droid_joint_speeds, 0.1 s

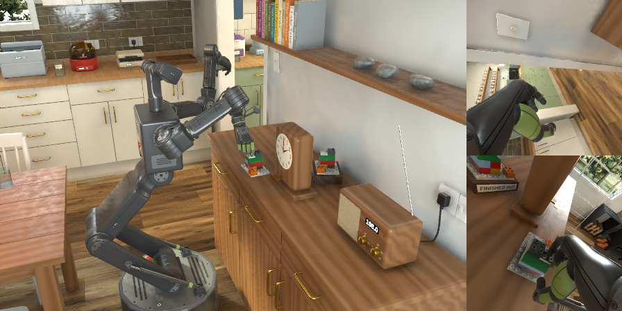R joints 124 8 -121 102 110 -94 171, 424 -79 67, 10 7 -99, 1 -100 -7, 27, tips 16 17 107, 17 76 105, 6 43 74, -10 40 66, -22 39 60. L joints 79 24 12 87 -22 -115 -55, 481 541 303, -8 61 -79, -99 -12 1, 26, tips 15 -18 124, 15 -75 126, 7 -43 74, -10 -40 66, -22 -39 59. Torso joints 333. Base. Camera -191 -1800 888, 27 87 -41, 95 -31 -2

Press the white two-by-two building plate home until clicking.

[-0.07, 0.01, -0.04, 0.01, -0.07, 0.08, 0.03, 0.71, 0.000, 0.000, 0.000, 0.000, 0.000, 0.000, 0.000, 0.000, 0.000, 0.000, 0.000, 0.000, 0.000, 0.000, 0.000, -0.01, -0.01, -0.01, -0.01, 0.00, 0.01, 0.01, 0.73, 0.000, 0.000, 0.000, 0.000, 0.000, 0.000, 0.000, 0.000, 0.000, 0.000, 0.000, 0.000, 0.000, 0.000, 0.000, 0.002, 0.000, 0.000, 0.00]
